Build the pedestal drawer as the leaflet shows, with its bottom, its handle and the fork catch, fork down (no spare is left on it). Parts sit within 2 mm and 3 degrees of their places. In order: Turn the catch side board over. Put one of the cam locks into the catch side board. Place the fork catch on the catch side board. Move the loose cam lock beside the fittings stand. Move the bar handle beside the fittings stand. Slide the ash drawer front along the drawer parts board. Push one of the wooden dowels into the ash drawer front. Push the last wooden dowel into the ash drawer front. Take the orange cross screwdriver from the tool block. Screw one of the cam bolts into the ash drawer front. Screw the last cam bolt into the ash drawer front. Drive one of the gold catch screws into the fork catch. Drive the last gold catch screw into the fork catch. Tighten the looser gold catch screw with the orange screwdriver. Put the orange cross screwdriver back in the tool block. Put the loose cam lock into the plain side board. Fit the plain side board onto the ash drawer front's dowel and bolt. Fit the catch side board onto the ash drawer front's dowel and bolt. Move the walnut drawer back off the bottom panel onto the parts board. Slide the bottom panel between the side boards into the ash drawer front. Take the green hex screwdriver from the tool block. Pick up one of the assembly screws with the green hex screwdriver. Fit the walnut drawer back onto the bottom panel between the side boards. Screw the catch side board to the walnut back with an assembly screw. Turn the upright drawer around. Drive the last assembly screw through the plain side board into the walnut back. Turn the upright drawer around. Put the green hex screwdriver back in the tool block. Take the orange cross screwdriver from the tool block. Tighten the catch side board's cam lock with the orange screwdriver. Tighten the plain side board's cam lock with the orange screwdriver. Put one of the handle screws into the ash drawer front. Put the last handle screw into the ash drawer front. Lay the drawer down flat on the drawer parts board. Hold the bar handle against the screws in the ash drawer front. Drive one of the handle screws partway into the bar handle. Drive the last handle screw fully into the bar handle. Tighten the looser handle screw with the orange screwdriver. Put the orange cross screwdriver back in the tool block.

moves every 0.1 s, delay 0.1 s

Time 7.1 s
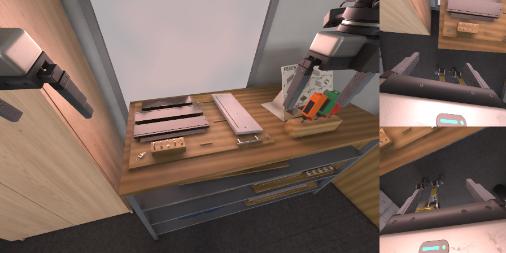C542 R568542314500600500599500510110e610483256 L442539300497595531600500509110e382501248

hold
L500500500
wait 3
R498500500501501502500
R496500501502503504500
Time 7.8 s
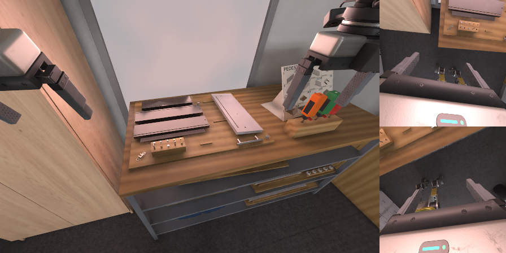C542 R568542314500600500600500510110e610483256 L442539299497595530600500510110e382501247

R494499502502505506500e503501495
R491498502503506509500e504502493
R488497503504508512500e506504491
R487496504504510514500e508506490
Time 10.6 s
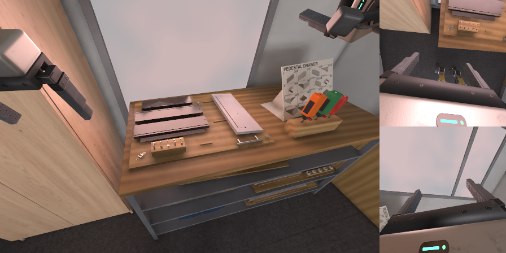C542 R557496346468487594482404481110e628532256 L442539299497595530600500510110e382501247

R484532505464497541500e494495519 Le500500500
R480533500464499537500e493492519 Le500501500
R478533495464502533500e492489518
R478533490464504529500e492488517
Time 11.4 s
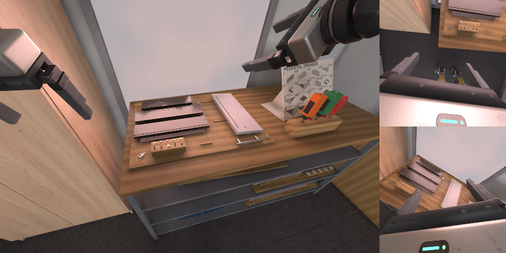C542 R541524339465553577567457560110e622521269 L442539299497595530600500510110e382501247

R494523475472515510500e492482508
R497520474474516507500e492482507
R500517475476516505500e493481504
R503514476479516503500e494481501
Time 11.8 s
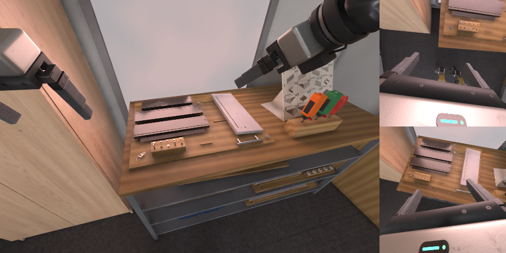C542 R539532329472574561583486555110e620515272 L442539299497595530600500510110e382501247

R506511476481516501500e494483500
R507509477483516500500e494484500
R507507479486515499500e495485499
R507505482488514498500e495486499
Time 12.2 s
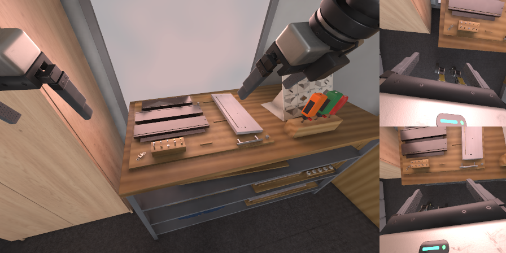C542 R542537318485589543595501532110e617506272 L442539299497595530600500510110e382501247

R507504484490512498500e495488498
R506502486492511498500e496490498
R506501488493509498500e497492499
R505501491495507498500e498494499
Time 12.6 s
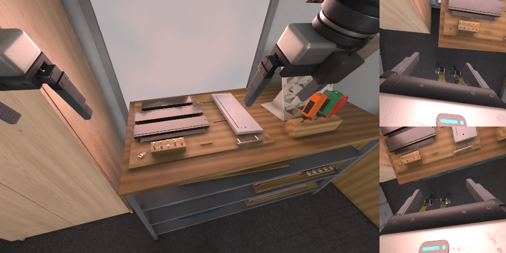C542 R545538312494594533599501516110e615502271 L442539299497595530600500510110e382501247

R503501494497505499500e498496499
R501501496e499498499
R501500499499501500500
hold
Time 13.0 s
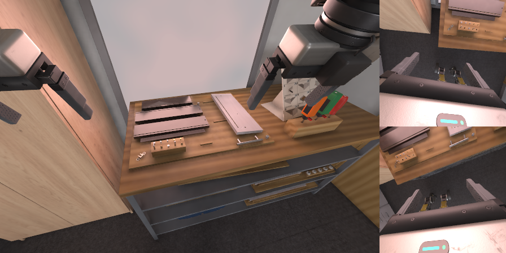C542 R546539309497595530599500510110e615501271 L442539299497595530600500510110e382501247

hold
hold
B500500498
B500500492
B500500483
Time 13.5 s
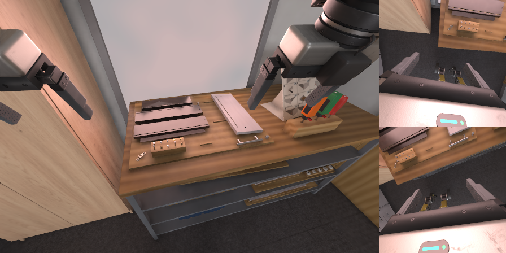C542 R546539310497596529600500510110e615501271 L442539299497595530600500510110e382501247

B500500474
B500500465
L501500500 B500500456
R501500499 B500500448
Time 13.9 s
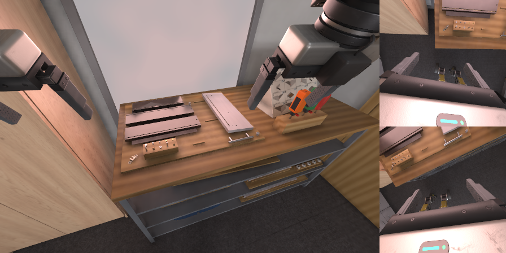C542 R546539310497596529600500510110e615501271 L442539299497595530600500510110e382501247

L501500501 B500500441
B500500435
B500500430
B500500427
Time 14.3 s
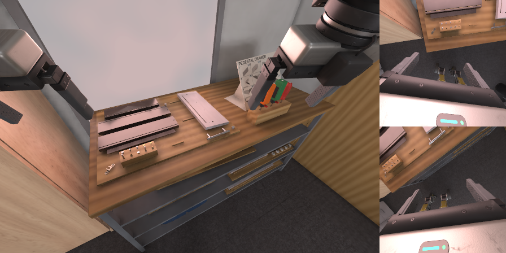C542 R546539309497596529600500510110e615501270 L442539299497595530600500510110e382501248

B500500424
B500500421
B500500420
B500500421
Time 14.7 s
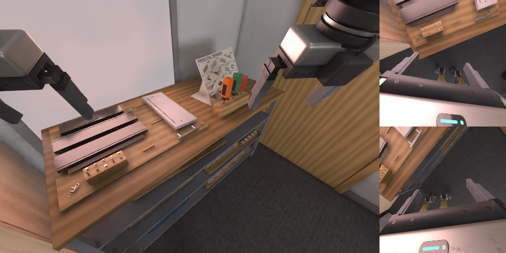C542 R546539309497596529600500510110e615501270 L442539299497595530600500510110e382501248

B500500422
B500500425
B500500429
B500500434
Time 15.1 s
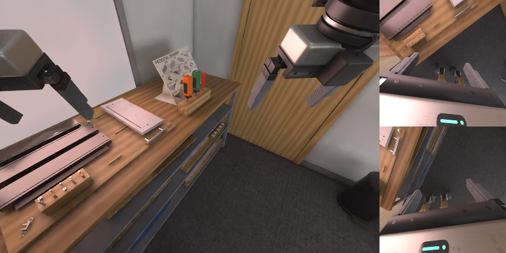C542 R546539309497596529600500510110e616501267 L442539299497595530600500510110e383501251

B500500439
B500500446
B500500453
B500500461
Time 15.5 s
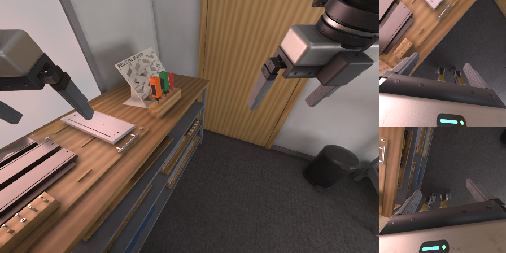C542 R546539309497596529600500510110e616501268 L442539299497595530600500510110e383501250

B500500470
L499500499 B500500480
R499500501 B500500489
B502500497
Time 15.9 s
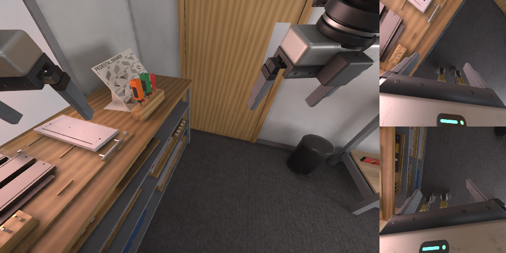C542 R546539309497596529600500510110e615501270 L442539299497595530600500510110e382501248

B510500500
B523500500
B535500500
B545500500
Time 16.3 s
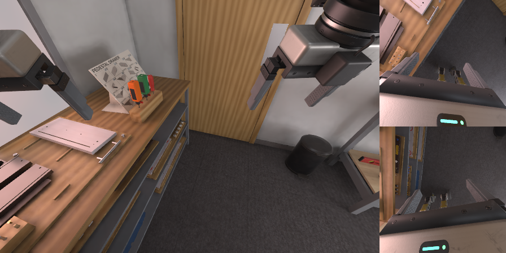C541 R546539310497595530600500510110e615501272 L442539299497595530600500510110e382501248

B554500500
B560500500
B563500499
B563500499
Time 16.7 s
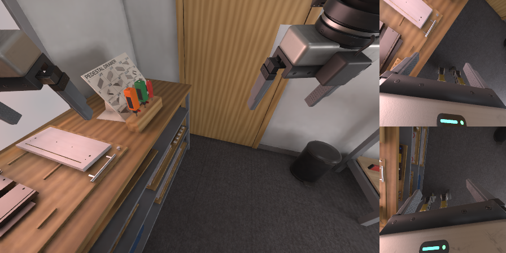C542 R546539310497595530600500510110e615501271 L442539299497595530600500510110e382501248

B561500500
B556500500
B550500500
B541500500
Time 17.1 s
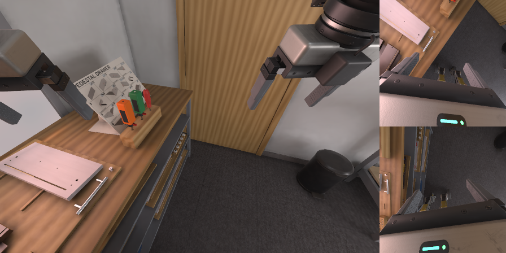C542 R546539310497596529600500510110e615501273 L442539299497595530600500510110e382501250

B530500500
R500499498 L500499498 B518500500
hold
B500500504
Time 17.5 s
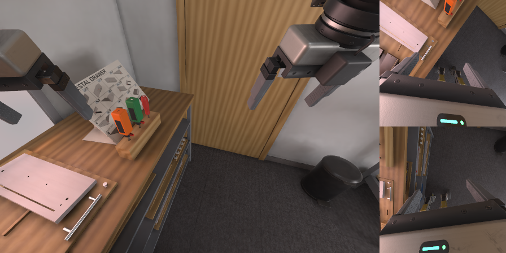C542 R546539310497596529600500510110e615501270 L442539299497596529600500510110e382501247

B499500510
B500500517
B500500524
R499500500 B501500531
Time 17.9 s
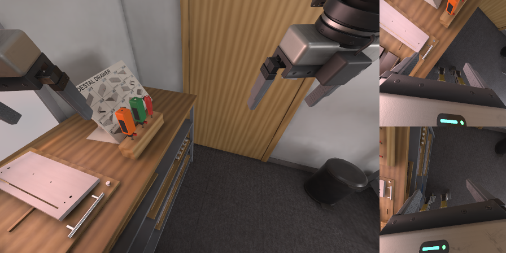C542 R546539310497596529600500510110e615501271 L442539299497595530600500510110e382501247

L499500499 B501500538
B500500543
B500500549
R500500500 L500500499500499500500 B500500555
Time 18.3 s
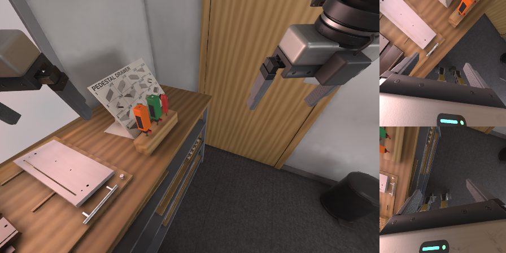C542 R546539310497596529600500510110e614501273 L441539299497595530600500510110e381501245

B500500560
R499500501500499500500 B500500564
B500500568
B500500572
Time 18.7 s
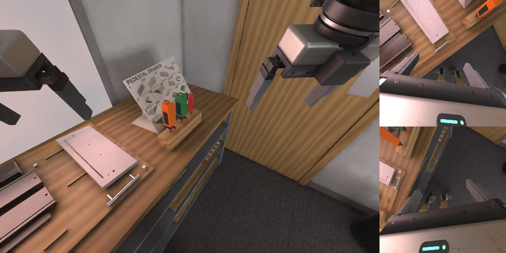C542 R546539310497596529599500510110e615501271 L441539299497595530599500511110e382501247

B500500575
B500500578
B500500580
B500500582
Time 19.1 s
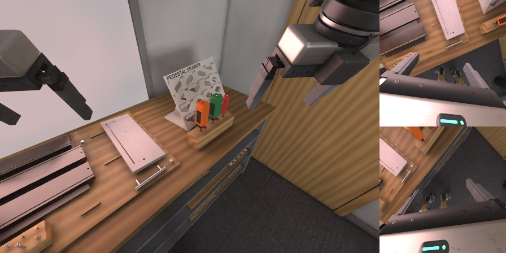C542 R546539310497596529599500511110e615501271 L441539299497595530599500511110e382501247

B500500583
B500500583
B500500582
B500500582
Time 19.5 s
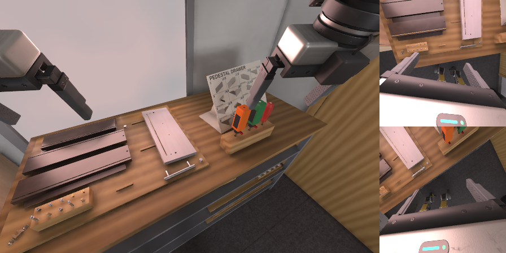C542 R546539310497596529599500511110e615501271 L441539299497595530599500511110e382501247

B500500581
B500500579
B500500576
B500500573
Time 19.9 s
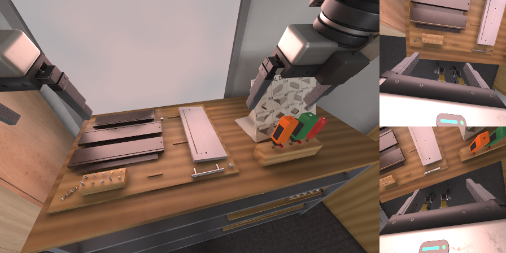C542 R546539310497596529599500511110e615501271 L441539299497595530599500510110e382501247

B500500570
B500500566
B500500561
B500500556
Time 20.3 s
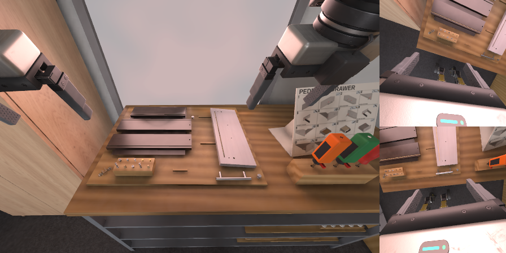C542 R546539310497596529599500511110e615501271 L441539299497595530599500510110e382501247

B500500551
B500500545
R501500499 B500500539
B500500533
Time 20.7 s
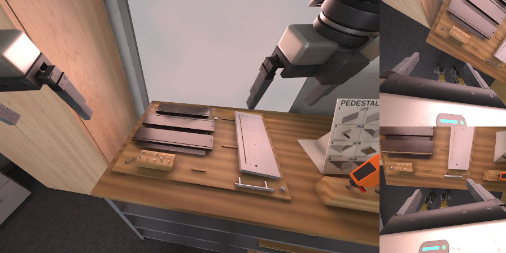C542 R546539310497596529599500511110e615501271 L441539299497595530599500510110e382501247

B500500527
B500500520
B500500513
R501500500500501500500 L501500501 B500500506
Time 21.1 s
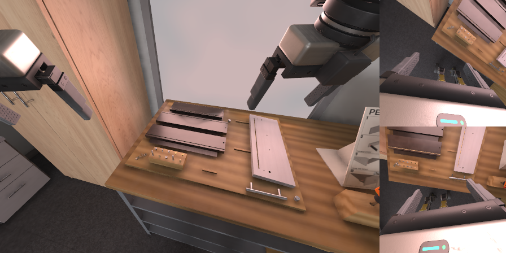C542 R546539310497596529599500511110e615501271 L441539299497595530599500511110e382501247

hold
hold
hold
hold
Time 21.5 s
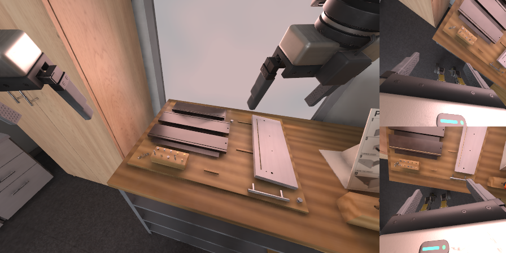C542 R546539310497596529600500510110e615501271 L442539299497595530599500511110e382501248

R497506505500497500495
R493514512501494501500
R488524521502489501500
R484532527502485502500
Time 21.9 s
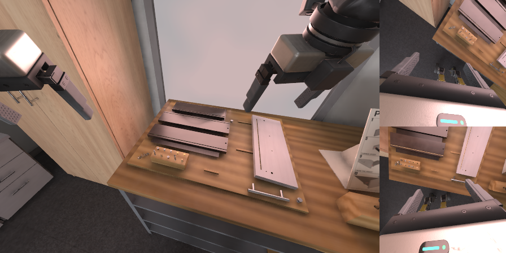C542 R543545315493595530598501519105e614503274 L442539299497595530599500511110e382501248

R481537531502483502500
R480539532503482502500
R480539533503482503500e490513519
R481539533503482503500
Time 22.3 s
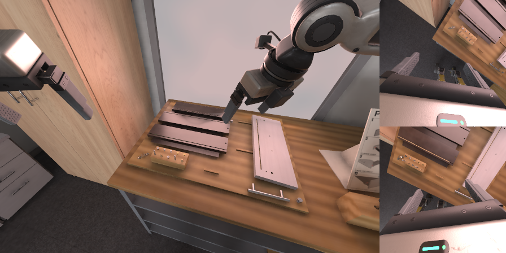C542 R535562328482594530590503544105e610509282 L442539299497595530599500511110e382501248

R481539533503482502500
R480540532503482502500
R480539532503481502500
R480539532503481503500
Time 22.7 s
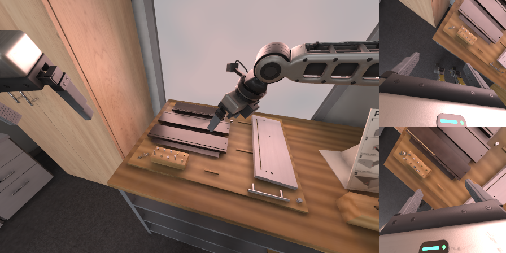C542 R526579343472592527574503567105e603518292 L442539299497595530599500511110e382501248

R481539532503482503500e477521521
R481539532503482502500
R480538532504482502500
R480538532503482503500
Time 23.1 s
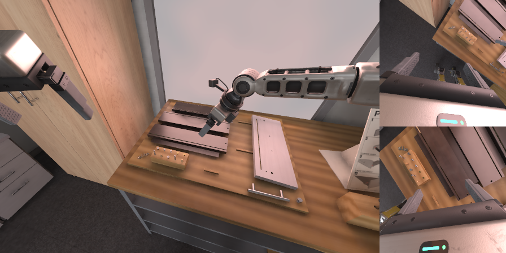C542 R519594355463590521555503583105e596525299 L442539299497595530599500511110e382501248

R482538531503483503500
R483535530503484502500
R486527522502488502500
R491517514502492501500
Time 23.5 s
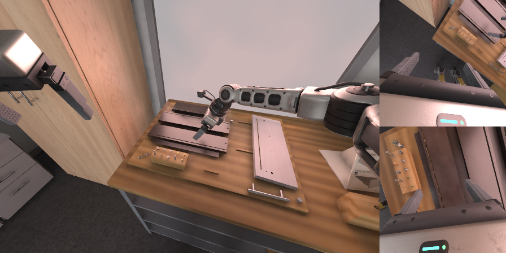C542 R511610368455588514533501594105e581540305 L442539299497595530599500511110e382501247

R496508508
R498502503501499500500
hold
hold
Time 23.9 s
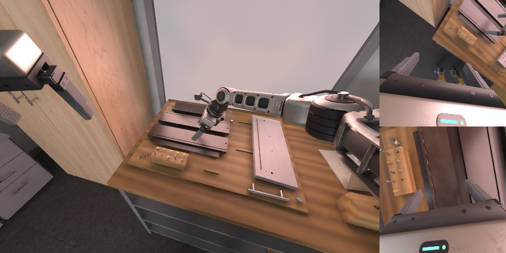C542 R509613370454588513528500596105e575545307 L442539299497595530599500511110e382501248

R500506499
R500514499
R499522499
R498525499500501501500e492512500
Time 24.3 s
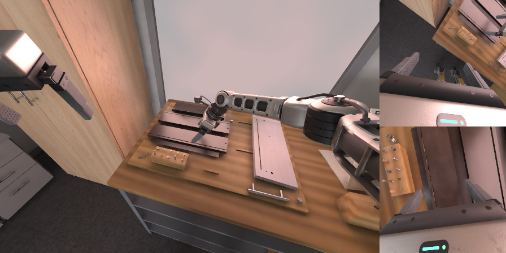C542 R509619370454588514528500596105e574548306 L442539299497595530599500511110e382501248

R499523499
R500517500500500500500
R499512500
R500507500
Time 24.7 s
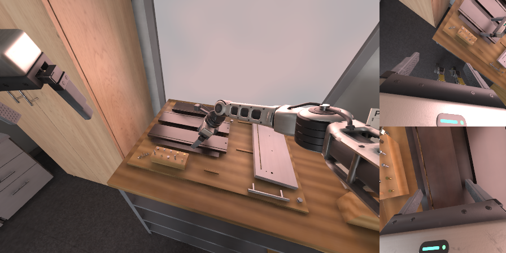C542 R509627370454588513528500596105e571552306 L442539299497595530599500511110e382501248

R500503500
hold
R500500500
R500500500500500500461
hold
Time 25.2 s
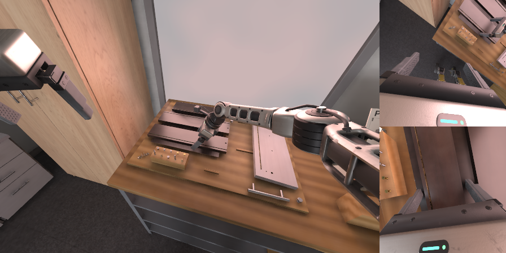C542 R509627370454588513528500596105e570553306 L442539299497595530599500511110e382501248

hold
hold
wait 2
R500493500 L500494500502500498500
R500485500 L501487501504499496500
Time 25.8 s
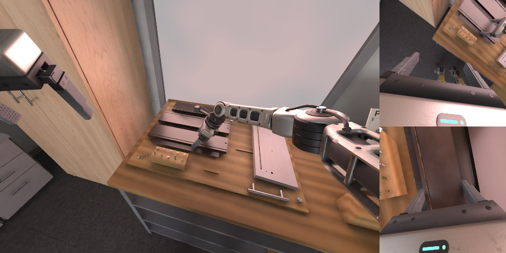C542 R509627370454588513528500596087e570553306 L442539299497595530599500511110e382501248

R499472499499500502500 L502476501507499492500
R499464495498500504500 L503468502510499489500
R497463490496501508500e520484499 L503463502512498488500
R496468485493501511500 L503460503513498487500
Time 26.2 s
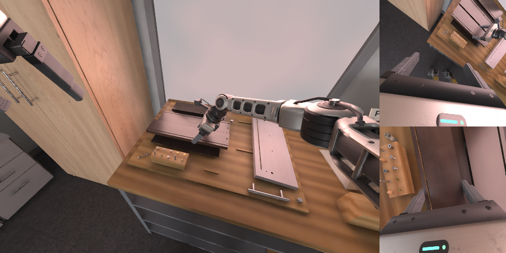C542 R509617369452587512528502596087e575548306 L442529300507592539599488511110e380502243

R496472482492501513500 L503459503513500487500
R495473480491501514500 L502458503513500487500e496502487
R495473478490500514500 L503457502513500487500e498500489
R495471477491500515500 L504457503513501488500e498501492
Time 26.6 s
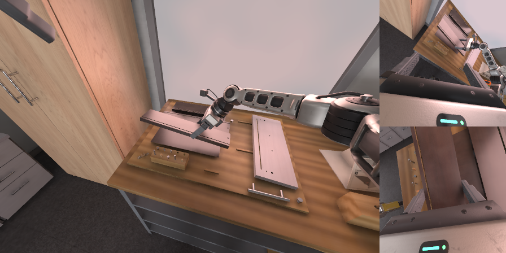C542 R507605361438578503528519594087e584545303 L444511301523579556594466508110e378504237

R495470477491501515500 L507461506513502488500e499501495
R495470477491500515500 L512466509513502488500
R495468476491499515500 L521476515513503488500
R495468476491500514500 L530487521513505488500
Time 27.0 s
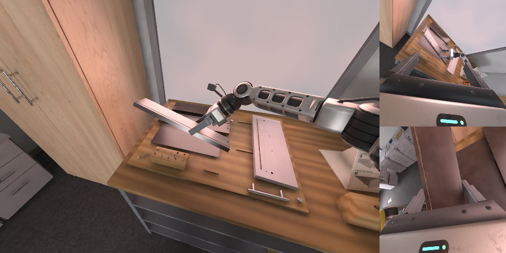C542 R504590350420560492521540589087e594547298 L448492305540558571585447496110e378504236

R495466476492500514500 L536494526513506489500
R495465474492499515500e516503488 L538497527513507489500
R496463472492498516500e516501488 L535504524512508489500
R496462470493498515500e514509486 L528512519512509489500
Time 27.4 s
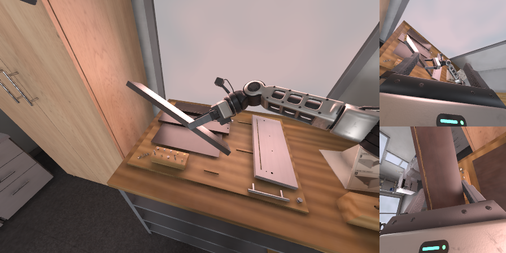C542 R502577340411543486512553584087e600548294 L462490315553539575575437479110e379504241

R495460469494497514500e512515485 L518525511511510490500
R495459469495497514500e508518486 L509537503511511491500
R496460470495497513500e506516488 L504543498510512491500
R497464473496497511500e503516490 L504542496509513492500
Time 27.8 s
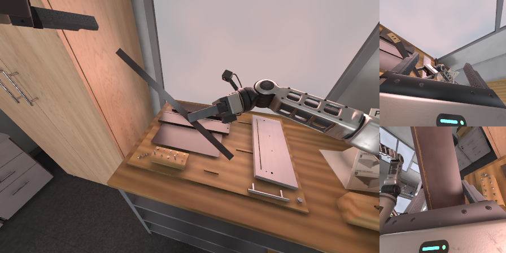C542 R500560326404521480497562579087e605553288 L470500320568517571560432458110e376513242

R498477483498497507500e500511495 L503532497506510495500
R499489492500498504500 L501521499504507497500
R499494496 L501516499503506498500
R499495496500500502500 L501515499503505498500
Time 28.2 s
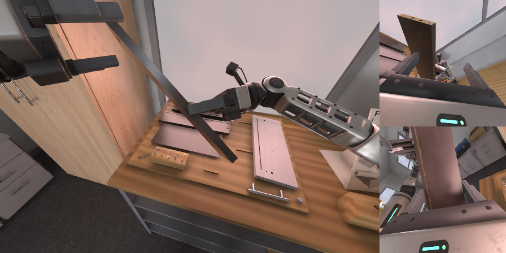C542 R499549318404510476487564576087e606557285 L472514319580504560546432443110e373523239

R500494496500499502500 L501515499503505498500
R500495497500499502500 L501517499502506498500
L501518499502507498500
L501518498503507498500
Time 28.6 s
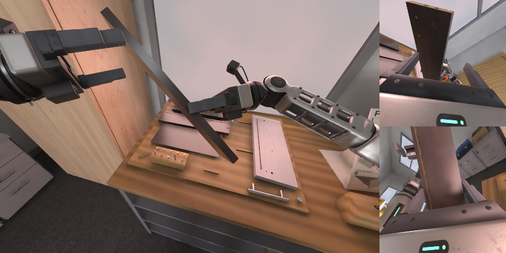C542 R499547317404508475485563576087e606557285 L472521319584499554539433437110e373533240

L501517498503506498500
L501518498502506498500
L502524498502509498500
L502532497503513497500
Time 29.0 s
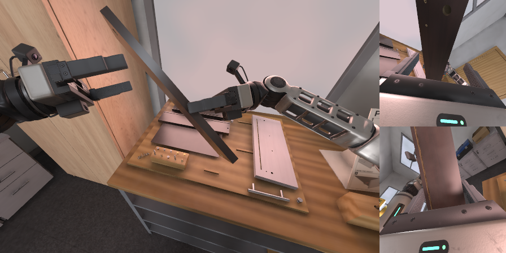C542 R499547317404508475485563576087e606557285 L472529318589494545530434431110e375545241

L501530497503512497500e513538503
L500522497502509498500e512531502
L500513498501505499500
hold
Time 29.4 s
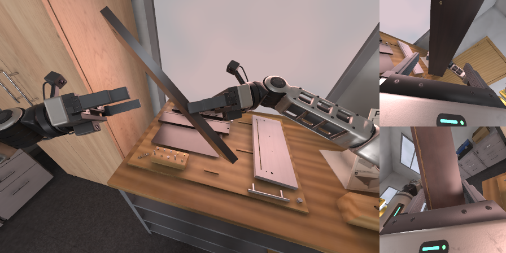C542 R499548317404508475485563576087e606557285 L473541317595489529516436425110e380560242

hold
L505497502
L510495506e506505511
L516491511e511510519
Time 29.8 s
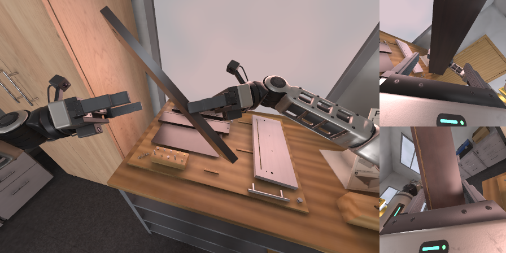C542 R499547317404508475485563576087e606557285 L473541317595488528514436424110e380561243

L520488514501500500500e514510525
L520488514e513504525
L518489512
L514492510
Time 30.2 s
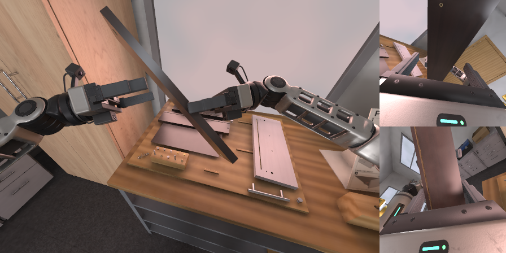C542 R499547317404508475485564576087e606557285 L481537322595488527514437424110e386565253

L510494507
L506496504
L504497503
hold
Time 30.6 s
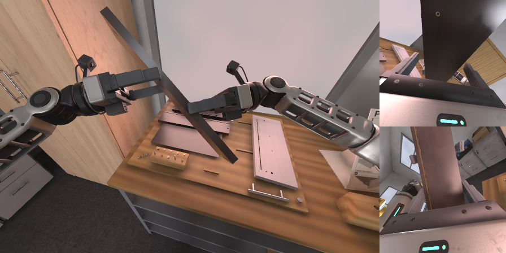C542 R499548317404508475485564576087e606557285 L486534326595488528514437424110e389564259

hold
hold
L500500499500500500460
L500500499500500500460
